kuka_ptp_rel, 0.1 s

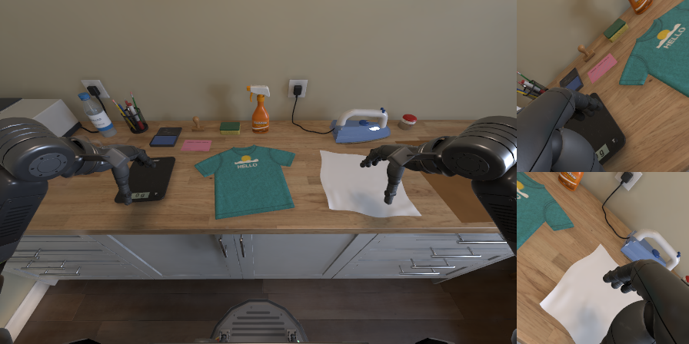R joints 26 58 -6 133 57 -97 35, 373 -302 1105, 1 0 -100, 100 9 1, 96, tips 15 -12 123, 21 106 124, 4 106 125, -13 107 122, -28 104 102. L joints 26 55 -4 134 56 -100 34, 372 298 1106, 1 1 -100, -100 8 -1, 96, tips 15 12 123, 21 -106 124, 4 -106 125, -13 -107 122, -28 -104 102. Torso joints 388. Base. Head 0 48. Camera 58 -3 1480, 68 0 -74, 0 -100 0

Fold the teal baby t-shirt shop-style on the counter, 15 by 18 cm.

R: PTP_REL {A1 -1.06, A2 0.58, A3 1.21, A4 0.83, A5 0.50, A6 0.19, A7 0.24}
L: PTP_REL {A1 -0.39, A2 0.26, A3 0.61, A4 0.97, A5 0.30, A6 -0.29, A7 0.51}
SET_base({forward 12.3, left 3.3, turn_left -0.12})
